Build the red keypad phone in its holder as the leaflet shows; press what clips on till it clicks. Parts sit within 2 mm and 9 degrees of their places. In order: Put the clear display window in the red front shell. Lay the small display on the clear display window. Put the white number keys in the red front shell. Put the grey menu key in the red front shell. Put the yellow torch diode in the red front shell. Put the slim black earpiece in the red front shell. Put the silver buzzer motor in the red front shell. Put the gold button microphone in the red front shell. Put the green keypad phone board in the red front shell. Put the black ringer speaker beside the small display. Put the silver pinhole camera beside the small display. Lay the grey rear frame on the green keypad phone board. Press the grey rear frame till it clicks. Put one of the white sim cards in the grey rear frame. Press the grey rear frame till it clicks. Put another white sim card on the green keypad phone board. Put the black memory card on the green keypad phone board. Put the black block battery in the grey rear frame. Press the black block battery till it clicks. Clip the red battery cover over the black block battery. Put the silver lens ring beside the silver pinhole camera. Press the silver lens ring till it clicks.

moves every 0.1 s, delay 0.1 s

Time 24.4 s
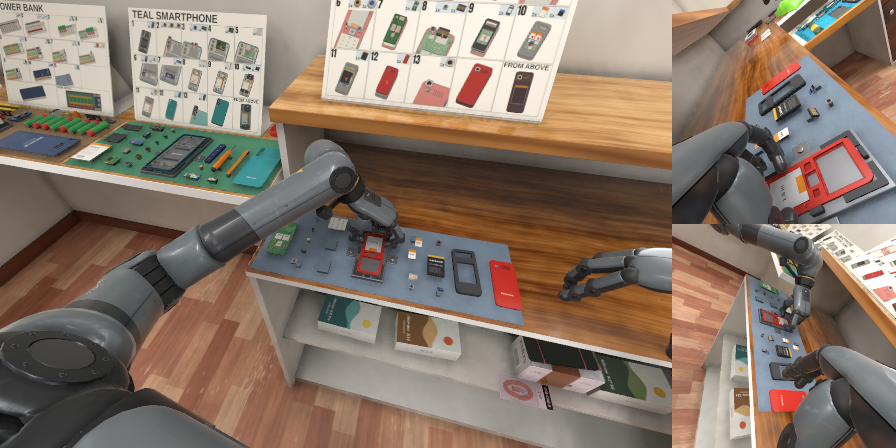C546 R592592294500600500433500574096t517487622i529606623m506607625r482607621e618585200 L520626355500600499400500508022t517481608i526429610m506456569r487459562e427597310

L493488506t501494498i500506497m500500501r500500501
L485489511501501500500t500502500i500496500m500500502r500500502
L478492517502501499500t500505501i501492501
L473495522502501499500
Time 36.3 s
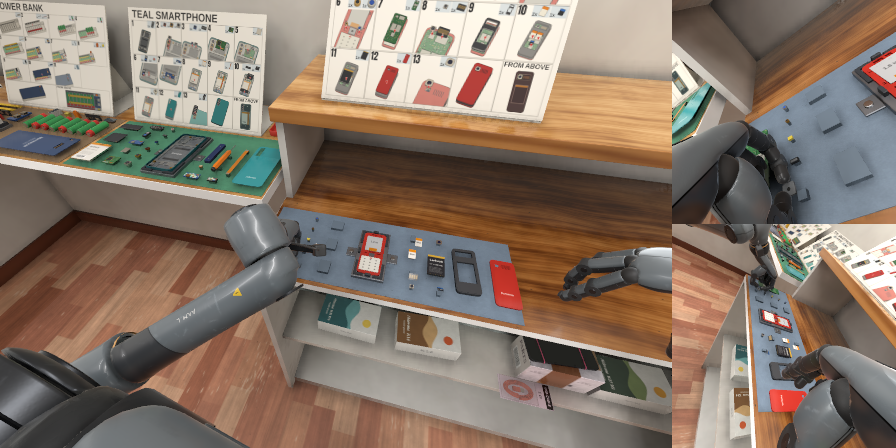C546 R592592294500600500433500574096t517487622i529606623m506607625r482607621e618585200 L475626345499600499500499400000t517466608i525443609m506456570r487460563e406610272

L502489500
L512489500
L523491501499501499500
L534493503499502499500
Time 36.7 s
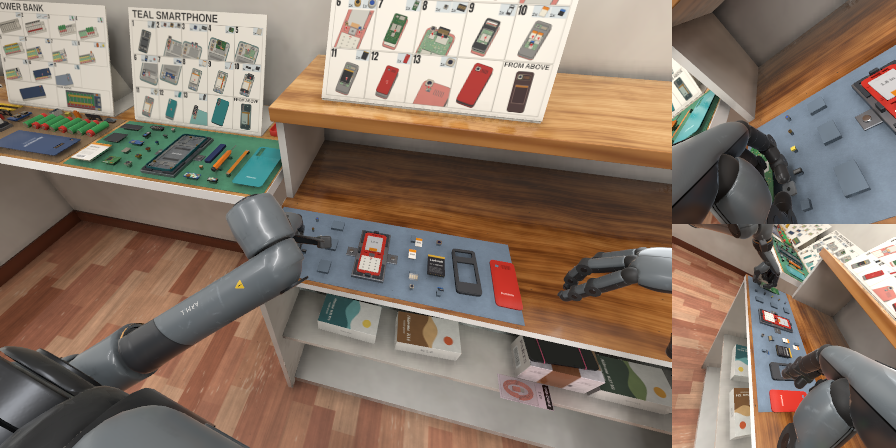C546 R592592294500600500433500574096t517487622i529606623m506607625r482607621e618585200 L480622345500600499499499400000t517466608i525443609m506456570r487460563e410611278

L542495503499503499500
L545497503499503499500
L546499503499503498500
L546501503499503498500
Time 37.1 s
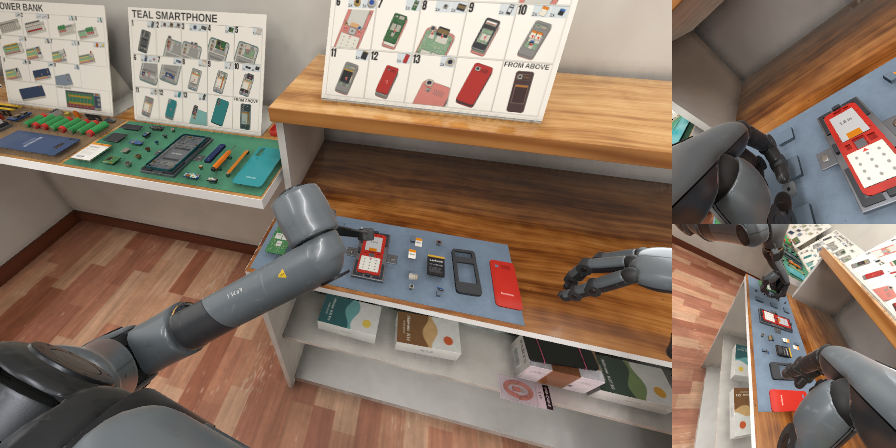C546 R592592294500600500433500574096t517487622i529606623m506607625r482607621e618585200 L499621346501600497495497400000t517466608i525443609m506456570r487460563e424614289

L544503503499503498500e531499520
L537505503499503499500
L528506502499502499500
L516506501
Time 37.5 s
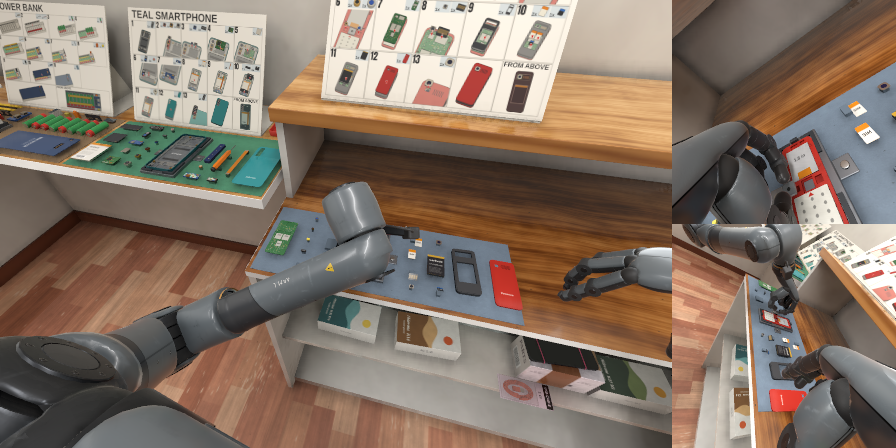C546 R592592294500600500433500574096t517487622i529606623m506607625r482607621e618585200 L515623347502600495491495401000t517466608i525443609m506456570r487460563e435613296

L505505500
L500503500
hold
hold
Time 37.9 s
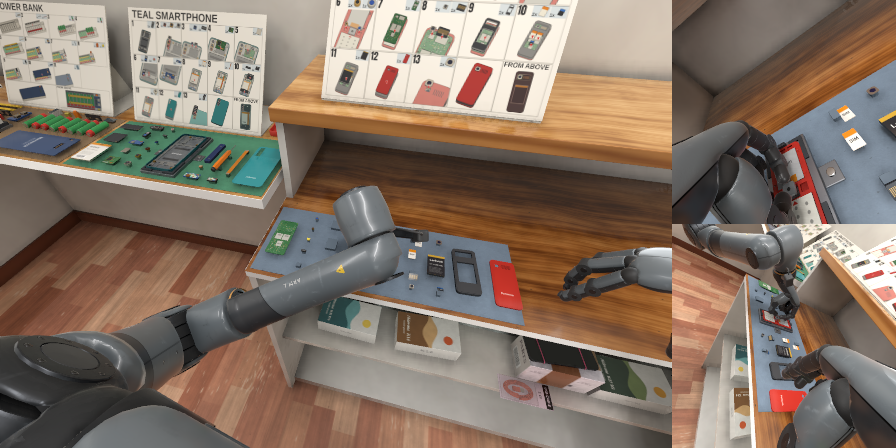C546 R592592294500600500433500574096t517487622i529606623m506607625r482607621e618585200 L516624348503600495491496401000t517466608i525443609m506456570r487460563e436614296

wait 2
L499502500500499499500
L500504500
L500504500499499499500
hold
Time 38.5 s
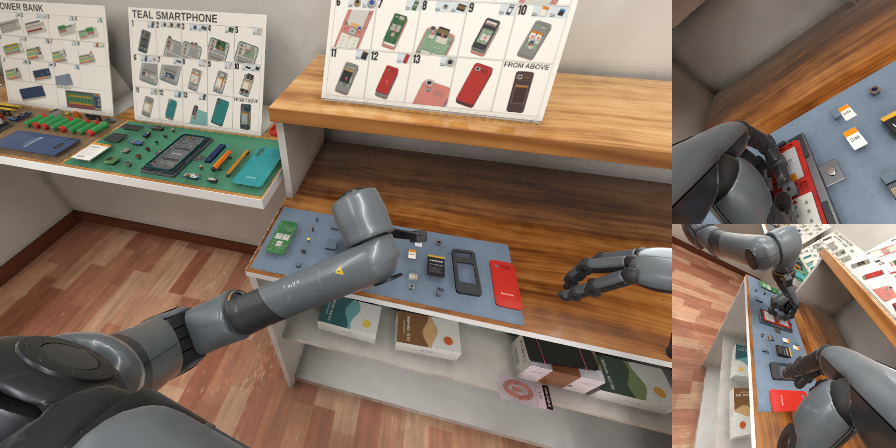C546 R592592294500600500433500574096t517487622i529606623m506607625r482607621e618585200 L516625348504600495492496400000t517466608i525443609m506456570r487460563e436614295

L500501500t500499500i500501500
Lt500501500i500499500
Lt500502500i500498500
hold
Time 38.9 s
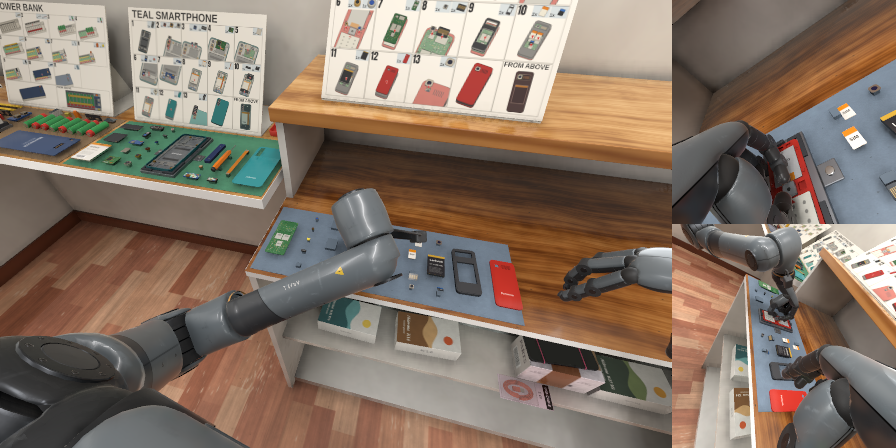C546 R592592294500600500433500574096t517487622i529606623m506607625r482607621e618585200 L516626348504600495492495400001t517467608i525442609m506456570r487460563e436614295

Li500498500m500500502r500500502
Lm500500504r500500503
Lr500500503
Lm500500503r500500502
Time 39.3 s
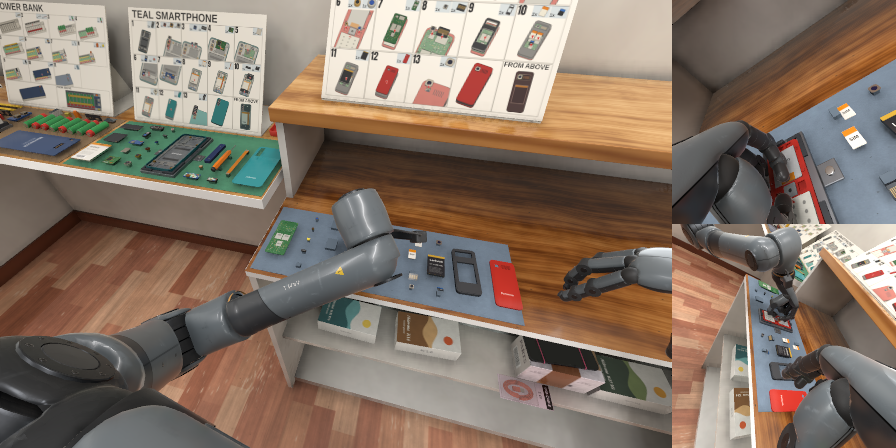C546 R592592294500600500433500574096t517487622i529606623m506607625r482607621e618585200 L516626348504600494492495400003t517468608i525440609m506456573r487460565e436614295

hold
Lr500500501
hold
Rm500493500r500499500
Rm500467495r502480501
Ri500499500m500444474r504448488
Rm500448458r505437459
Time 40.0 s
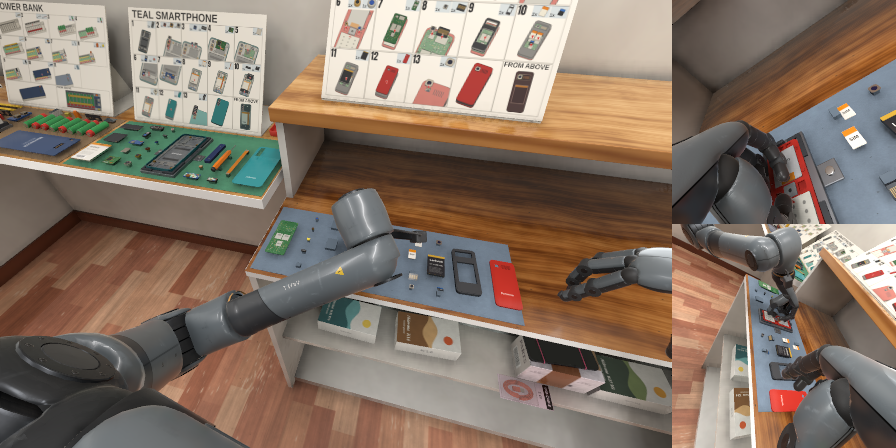C546 R592592294500600500433500574092t517487622i529606623m506585623r483595622e618585200 L516626348504600495492495400004t517468608i525440609m506456575r487460567e436614295

Rm500471461r503457448
Rm500491478r501485460
Rm500497491r500499483
Rm500499494r500500495
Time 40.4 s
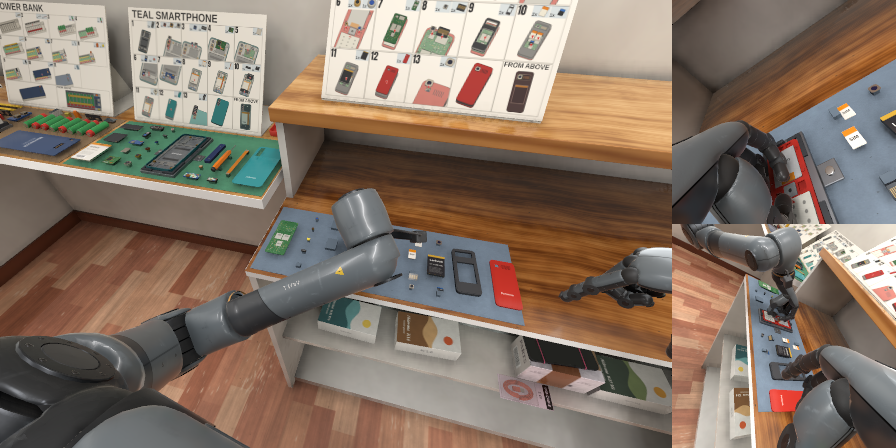C546 R592592294500600500433500574071t517487622i529605624m506544580r487540570e618585200 L516626348504600495492495400004t517468608i525440609m506456575r487460567e436614295

R498500501t500503501i499492502m500500496r500500498 L500499500
R490501506500499500500t500508502i499487502 L500495500
R479503512500497500500t500511501i499485498 L498489500500501500500
R468505519500496500500t500511501i499489495 L489485500501505500500
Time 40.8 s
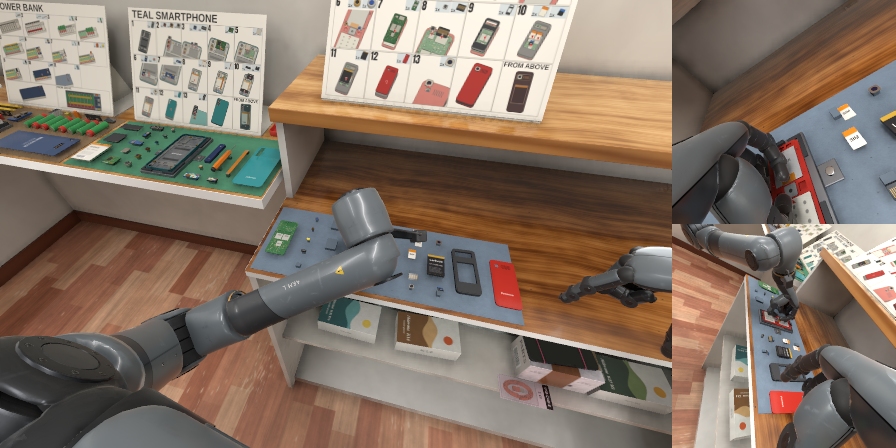C546 R589592296500600500432500574060t517492623i528595625m506543575r487540567e618585204 L516624348504600494492495400004t517468608i525440609m506456575r487460567e436614296

R461507523500496500500t500510497i499490489 L478483500501510500500t500503500i500497500
R459507525501495500500t500511492i499488487 L466482500501515501500t501508500i501491500
R458508525501495500500t500513486i499489490 L459481500501519501500t500513501i501486500
R458509525501495501500t500512486i499490494 L457481500501520500500t500511501
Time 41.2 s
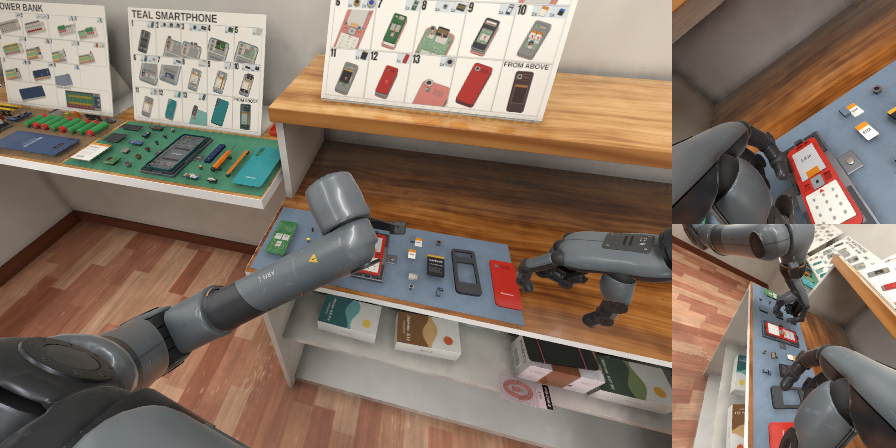C546 R572595306500600499427501568037t517507619i527578612m506543575r487540567e619585218 L505617348503600496475496403011t517473608i526434609m506456575r487460567e423611293

R458509525501495501500t500510491i499491498 L457481500501520500500t500507501
R459509524501495500500t500510496i499489499 L456482500501520501500t500503499
R459509524501496500500t500511499i499488500 L457483500501520501500
R459510525501496501500t500510500i500495500 L457484500501521501500
